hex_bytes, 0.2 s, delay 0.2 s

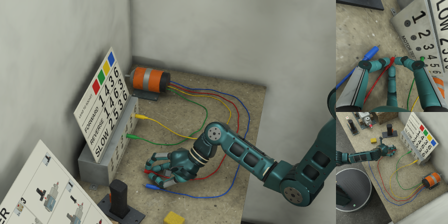R -30 1225 1043, -77 57 29, 3 -41 91, 14, tips 0 -14 152, 14 8 152, -13 8 152. Camera 2063, 1 69 73, 100 -1 0

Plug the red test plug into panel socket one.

800800800800800800FFF8009087696EE76772893D754729
